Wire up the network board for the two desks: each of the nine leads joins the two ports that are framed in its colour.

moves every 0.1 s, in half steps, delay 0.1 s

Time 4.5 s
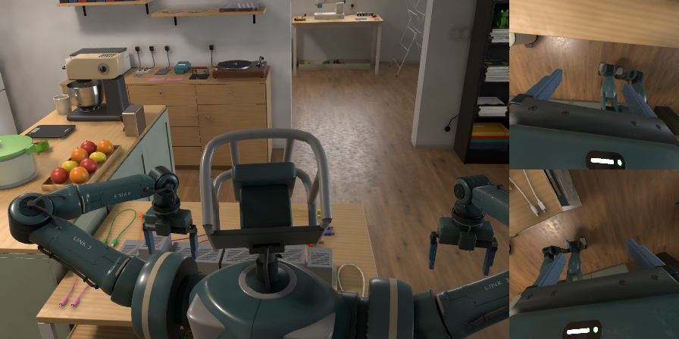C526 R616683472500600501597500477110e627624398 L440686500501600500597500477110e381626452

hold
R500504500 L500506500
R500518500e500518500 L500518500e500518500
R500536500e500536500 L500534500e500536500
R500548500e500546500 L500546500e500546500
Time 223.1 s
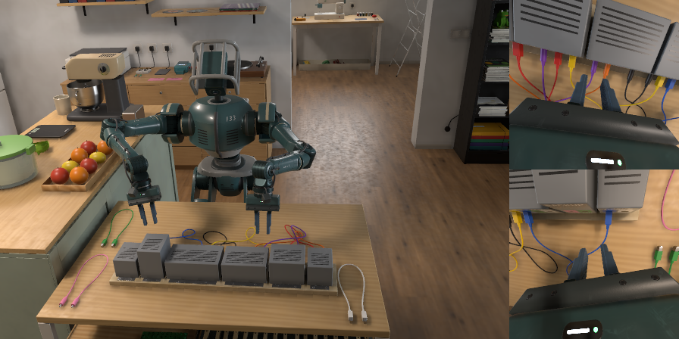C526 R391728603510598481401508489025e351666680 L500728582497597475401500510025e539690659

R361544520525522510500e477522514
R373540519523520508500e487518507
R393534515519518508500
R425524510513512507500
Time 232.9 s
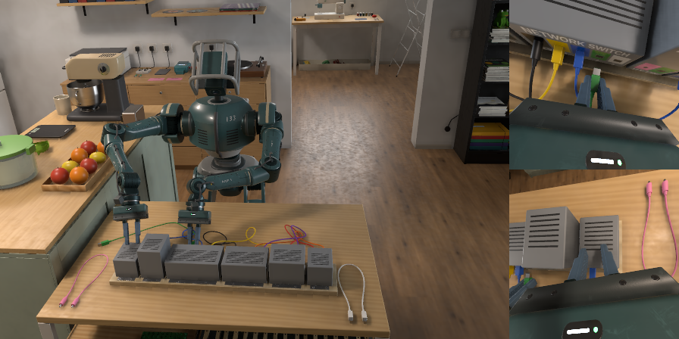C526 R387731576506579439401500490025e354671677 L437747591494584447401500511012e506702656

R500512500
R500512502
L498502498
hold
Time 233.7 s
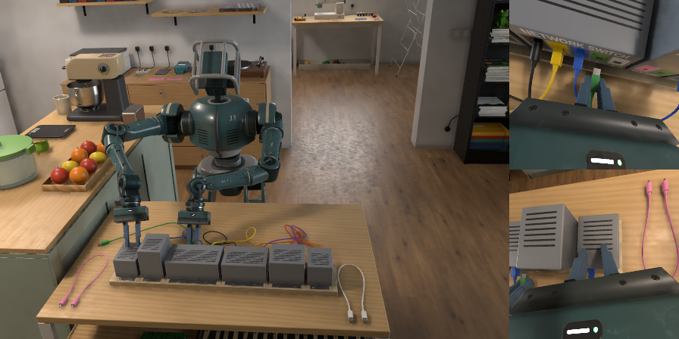C526 R387731576506578438401499490025e354671677 L436747589495584446400500510012e504702656

R500536502 L496502480
R500538502 L496502480
L496502480
L498504480
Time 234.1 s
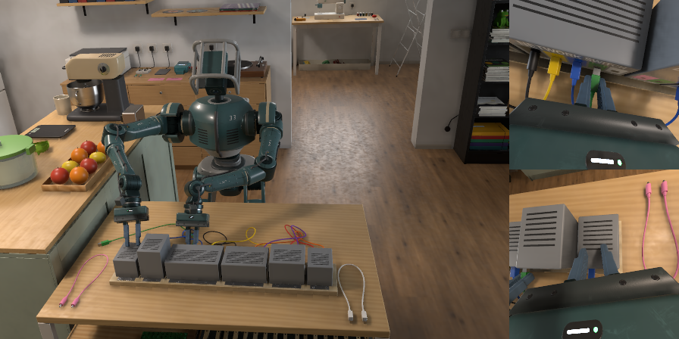C526 R387731576505577437401499490025e354671677 L436747585495584446400500509012e501701656

L498502480
L498502478
L498500476
hold
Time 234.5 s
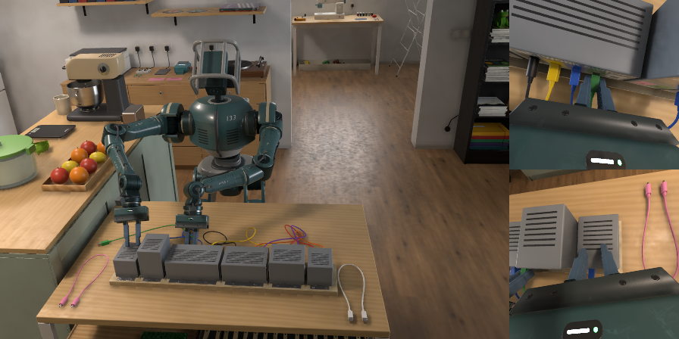C526 R387731576505577436401499490025e354671677 L436747583495585447400500509012e499700656

L501502482
hold
hold
L500502494
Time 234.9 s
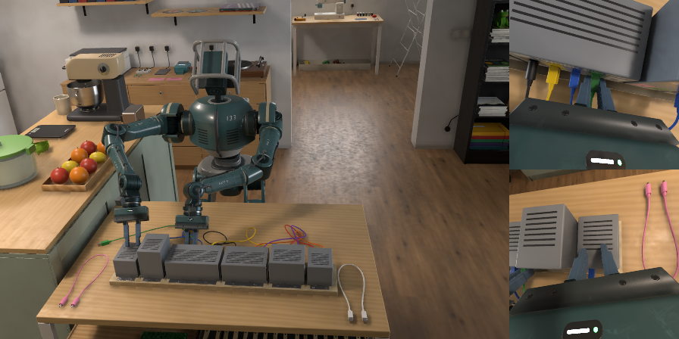C526 R387731576505577436401499490025e354671677 L436747582495585447400500510012e498700656

L500502500496500500510
L500502502498500500509
hold
hold
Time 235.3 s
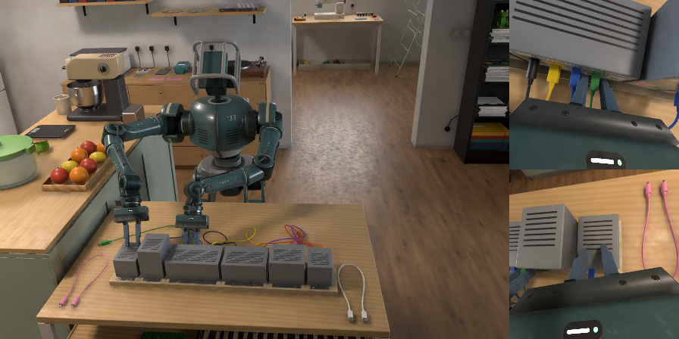C526 R387731576505577437401499490025e354671677 L436747583495584446400500509021e500701656

hold
R500530502 L500496500
R500520502 L500486506500500500503
R500500506 L501468516
R499476508 L502452528
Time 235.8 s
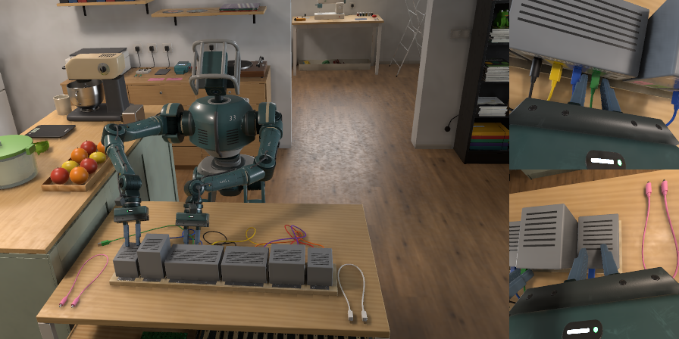C526 R387731577505578438401499490025e353671677 L436743585495584446400500510024e502700656

R491456515505506494500 L505442532
R478452524511514491500e485472517 L505444532e519472492
R453478538523528484500e482478520 L502458522
R432504552532542479500e476490522 L501476516
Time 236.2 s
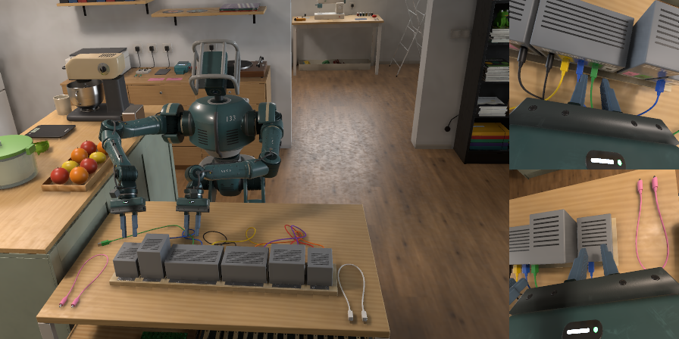C526 R382723582504583445400506501025e350666681 L437732591494584446400499509024e506695654

R413528565540554477500e474502520 L501490508
R404538572546564476500e476508520
R400544577547570480500e479514516
R402544576545570484500e485512511
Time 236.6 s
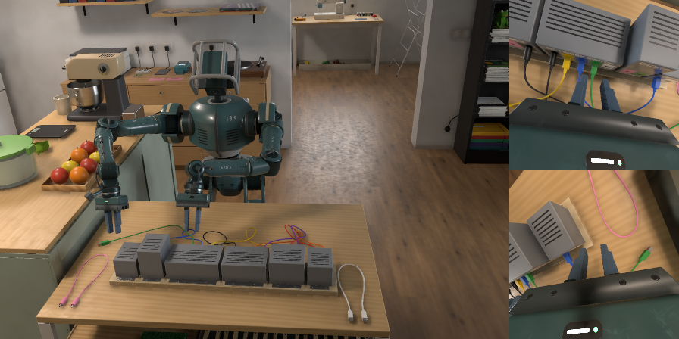C526 R362730597501596472414515548025e345668685 L437730592495584446400500509024e507695654

R409540570541564491500
R423532559536556495500
R445522543526540498500
R468514525516524499500
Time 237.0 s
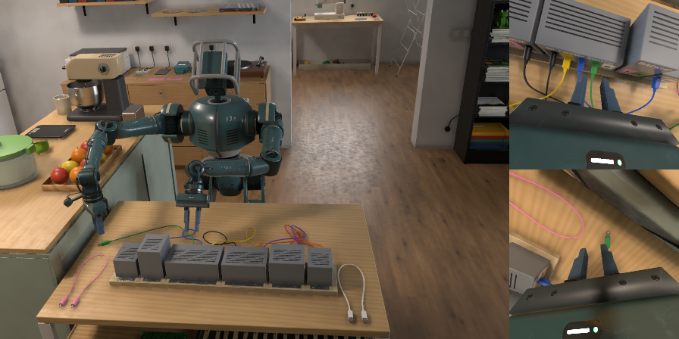C526 R346737609500600496441503581025e343671686 L437731592495584446400500509024e507695654

R485506511508510499500
R494504504
R498500500500500500500
R500500500
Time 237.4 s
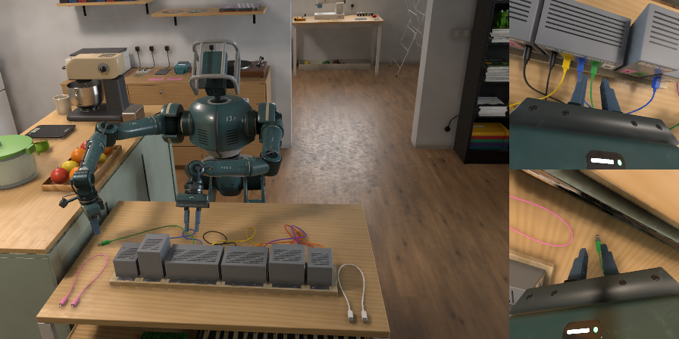C526 R344738611500600500446500584025e344672685 L437731592495584446400500509024e507695654

hold
hold
R494510502500506502500
R490524505500512502500
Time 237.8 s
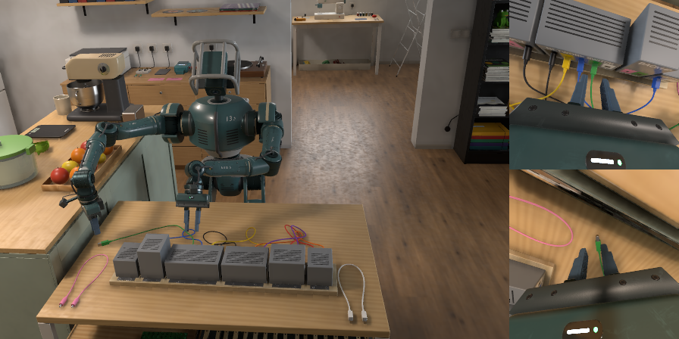C526 R344738611500600500447500585025e343672685 L437731592495584446400500509024e507695654

R486546505500514500500
R488560505500512500500
R492564505e503524492
R498554502
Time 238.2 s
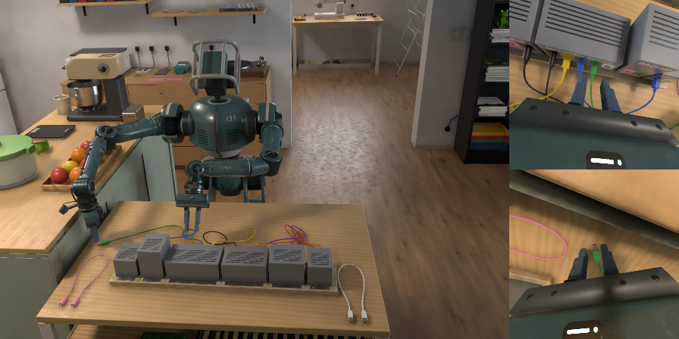C526 R341750612500600500454500589025e343677685 L437731592495584446400500509024e507695654

R502538500
R500524500
R500510498
hold
